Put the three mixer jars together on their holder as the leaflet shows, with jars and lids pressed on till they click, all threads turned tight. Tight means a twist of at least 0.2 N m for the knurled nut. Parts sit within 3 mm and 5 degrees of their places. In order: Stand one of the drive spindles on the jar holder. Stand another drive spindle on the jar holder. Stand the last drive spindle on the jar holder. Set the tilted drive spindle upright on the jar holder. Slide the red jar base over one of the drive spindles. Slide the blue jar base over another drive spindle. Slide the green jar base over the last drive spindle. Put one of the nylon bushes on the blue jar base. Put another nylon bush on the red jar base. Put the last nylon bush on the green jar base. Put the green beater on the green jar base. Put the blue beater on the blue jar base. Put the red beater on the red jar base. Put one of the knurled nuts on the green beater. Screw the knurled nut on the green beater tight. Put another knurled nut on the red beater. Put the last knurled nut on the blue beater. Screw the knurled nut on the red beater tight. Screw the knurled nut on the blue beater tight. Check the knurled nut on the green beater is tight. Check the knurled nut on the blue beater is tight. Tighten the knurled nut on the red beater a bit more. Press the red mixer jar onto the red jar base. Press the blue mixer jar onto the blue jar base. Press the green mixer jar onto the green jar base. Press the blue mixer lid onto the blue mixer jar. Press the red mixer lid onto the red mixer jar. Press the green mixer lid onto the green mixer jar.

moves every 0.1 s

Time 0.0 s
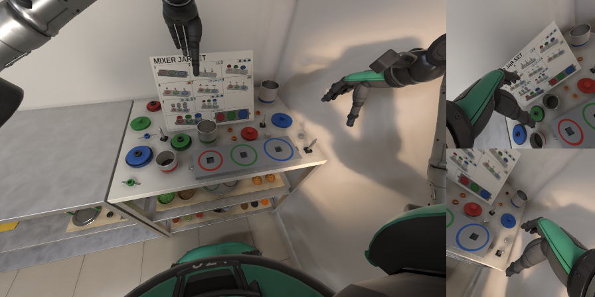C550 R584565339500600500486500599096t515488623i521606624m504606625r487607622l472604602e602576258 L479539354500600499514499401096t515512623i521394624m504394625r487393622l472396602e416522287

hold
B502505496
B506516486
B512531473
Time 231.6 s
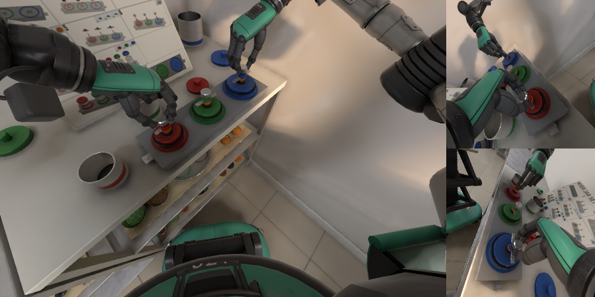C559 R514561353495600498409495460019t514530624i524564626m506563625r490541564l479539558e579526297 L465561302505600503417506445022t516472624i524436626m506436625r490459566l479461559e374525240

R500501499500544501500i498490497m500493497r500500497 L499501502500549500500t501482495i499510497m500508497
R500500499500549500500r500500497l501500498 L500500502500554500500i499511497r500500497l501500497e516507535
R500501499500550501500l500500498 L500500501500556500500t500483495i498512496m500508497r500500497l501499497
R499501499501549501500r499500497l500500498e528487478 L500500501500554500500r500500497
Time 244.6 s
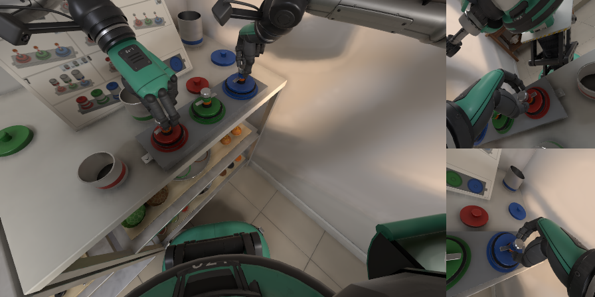C559 R515562352499600508474493596033t516523624i524571625m506570625r490541559l478540554e599518285 L465562303504600496419506558030t515476624i524430625m506431625r490458556l478459551e388528264

R500498501500451500500r500500504 L499499499500453499500m500499500r500501503l501502505
R500499501500453500500r500499503l500500503 L500499499500456499500r500501506l500501503
R500498502500454501500r500500502l500500502 L500499500500457499500l500500502e480492465
R500499502499454501500r500500502 L500499499500457499500r500501505l500500502
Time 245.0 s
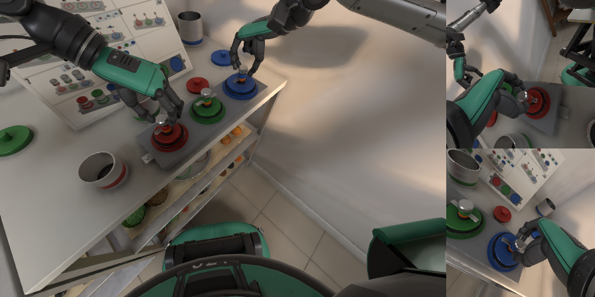C559 R515562352496600506423493564032t516523624i524571625m506570625r490540564l478540558e602522283 L465562303506600499400506504031t515476624i524430625m506430625r490459562l478461555e377526249

R500499502499452500500r500500502e480508517 L500499498500456499500r500500502
R499499501500449500500l501500501 L500499498500454500500r500500502l501500502
R499498501500448500500t499500500r500500501 L500499499500456500500l501500502
R499500501500448500500l500499501 L501499500500464499500
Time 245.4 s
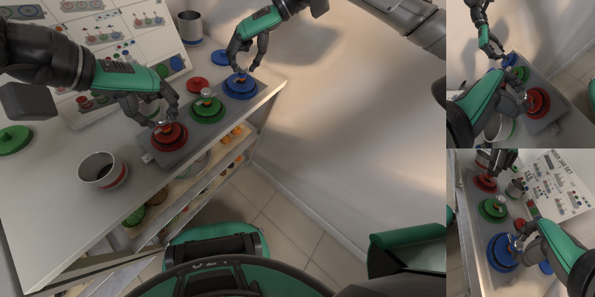C559 R515561352494600500401494489032t515523624i524571625m506570625r490540566l479540559e590525292 L465561302504600504423506436031t515476624i524430625m506430625r490460566l479461558e373523240

R499500501500451500500e445496525 L501500500500474499500l500500502
R499500500499460499500 L500499500500487500500l500500501
R499499499500472499500 L500499500500496500500
R500500499500486499500
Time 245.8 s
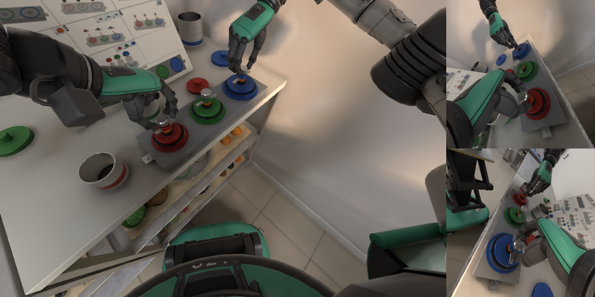C559 R514562353494600496423493437032t515523624i524571625m506570625r490540566l478539560e571525300 L465562303504600506440507420031t515476624i524430625m506430625r490460566l478461560e374522240

Rl501500500 L500500500
hold
R501500500
hold
Ri500501500 Li500501500m500501500
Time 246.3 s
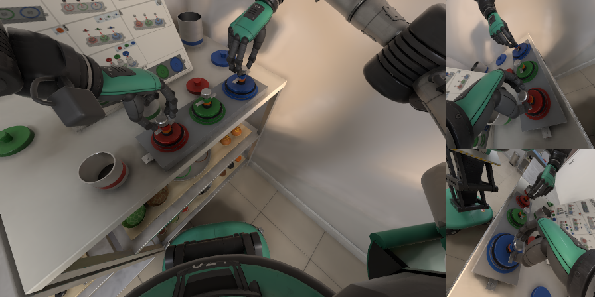C559 R514562353495600495425493434032t515523624i524571625m506570625r490540566l479539560e569524301 L465562303504600506440507420031t515476624i524430625m506430625r490460566l478461560e374522240

R500500500500501500500t500506500i500495500m500496500 L500499499500501500500t500495500i500505500m500505500
R500500500500502500500t500510500i500490500 L500499499500502500500t500491500
Rt500504500m500496500 Lt500497500i500505500m500505500
R500500500500501500500t500498500i500497500m500496500 L500499500500501500500t500502500i500505500m500505500
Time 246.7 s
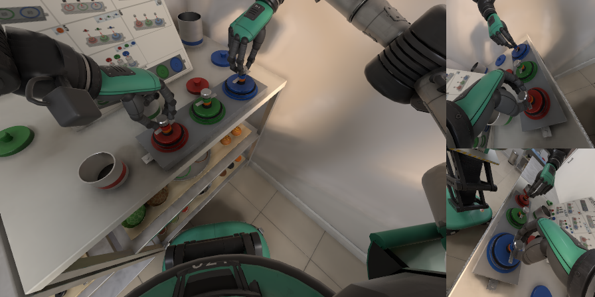C559 R514562353495600496424493435022t515528625i524564625m506566625r490540566l479539560e569524301 L465561303504600506439507421023t515472624i524435626m506435625r490460566l478461560e373522240

R499500500500508500500i499503500m500496500 L500500500500509500500t499500500i499501500m500501500
R500501500500519500500t501501500i499500500m500498500 L500501500500522500500t500490498i499502499m500501499r500500499l501500499
R501501500500529500500t501507498i499497499m500499499r500500499l500500499e539503487 L500501500500534500500t501482495i499505498m500503498r500500497l501500497
R501501500500537500500t501512497i499493498m500497498r500500497l500500497 L500501501500541500500t501481494i499509497m500507497
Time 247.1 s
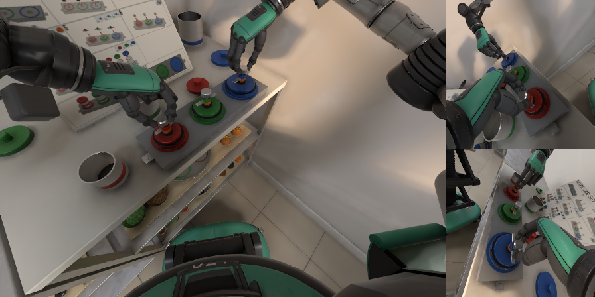C559 R514562353495600497408494462022t514528624i524564625m506564625r490540566l479539559e578525298 L465562303506600503415506448020t516470624i524435625m506436625r490460564l479461558e373523240

R501501499500543500500t502517496i499491498m500494497l501500497 L500501501501547500500r500500497l501500497e508503520
R501500499501548501500t503518495i499490498m499493497r500500497 L500500501501553500500i498510497m499508497r500500497
R501500498501550501500r500500497l501501497 L500500501500555500500l501500498
R500500498500549501500t504516495i498490497e531489477 L501501501500554500500r500500497l500500498
